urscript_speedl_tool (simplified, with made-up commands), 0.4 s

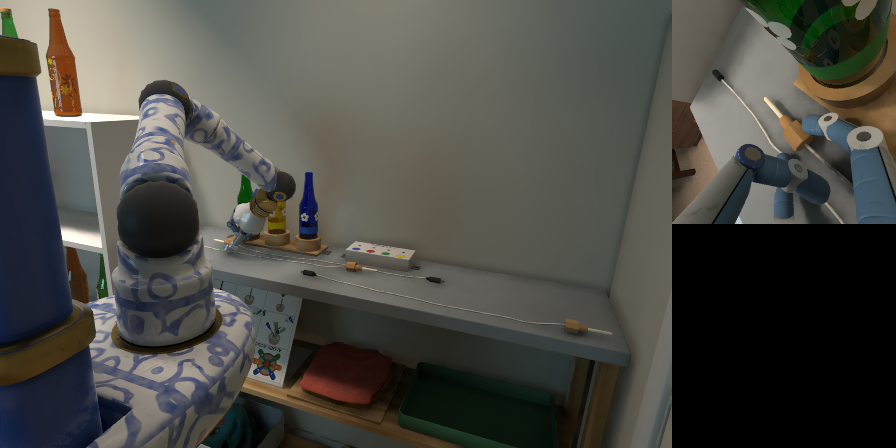R -284 394 1165, -61 68 40, 67 72 -19, 41, tips 0 28 102, 25 14 147, -25 14 147. Base. Camera 424, 1 28 96, 100 -2 0

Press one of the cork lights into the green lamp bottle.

speedl(in_tool([0.000, 0.000, 0.000, 0.00, 0.00, 0.00]), a=5)
rq_move(187)
set_thumb([0.000, 0.000, 0.000])
set_index([-0.014, -0.008, 0.000])
set_middle([0.013, -0.008, -0.001])
set_base([0.000, 0.000, 0.000])
